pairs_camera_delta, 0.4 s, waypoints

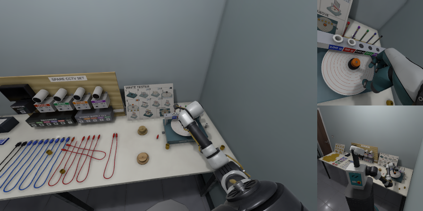R 212 108 787, 1 78 63, 39 -58 71, 21, tips 15 22 124, 15 72 125, 6 43 74, -10 40 66, -22 39 59. Base. Camera 738, 0 -78 -62

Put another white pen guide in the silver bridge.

position x=+79 y=+129 z=-59 rotation rx=-0.6 ry=+19.8 rz=+16.2 thumb thumb_x=+0 thumb_y=+0 thumb_z=+0 index index_x=+0 index_y=+0 index_z=+0 middle middle_x=+0 middle_y=+0 middle_z=+0 ring ring_x=+0 ring_y=+0 ring_z=+0 little little_x=+0 little_y=+0 little_z=+0 | base forward=+0 left=+0 turn_left=+0.0
